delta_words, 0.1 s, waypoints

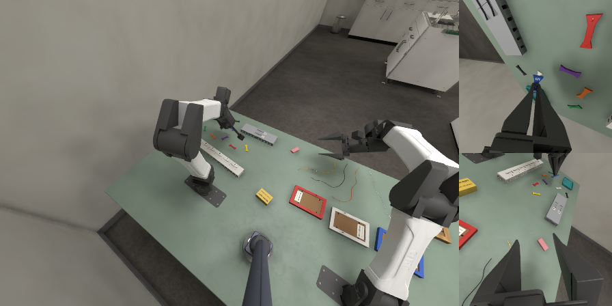R 380 490 402, -78 53 33, 2 -52 85, 58. L 8 558 591, 15 77 62, -83 44 -34, 7. Camera 637, 0 80 60, 100 0 0

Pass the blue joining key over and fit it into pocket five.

R right 0 tipaway 0 L left 67 down 3 near 16 tipnear 11 ccw 9 tipleft 6 close 7
